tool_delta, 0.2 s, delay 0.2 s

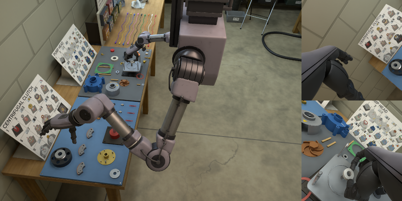R -143 1130 1559, 0 100 0, -100 0 -5, 12, tips 16 27 108, 22 63 109, 5 45 65, -12 42 58, -28 40 53. L -362 825 637, -29 94 -17, 91 21 -36, 96, tips 15 12 123, 26 -105 124, 5 -106 125, -16 -106 122, -40 -102 103. Base. Camera 1213, 0 70 71, 100 0 0

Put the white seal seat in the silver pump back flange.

R498502500500500500496t500502500i500498499m500500501r500499502l500500500 L500500500
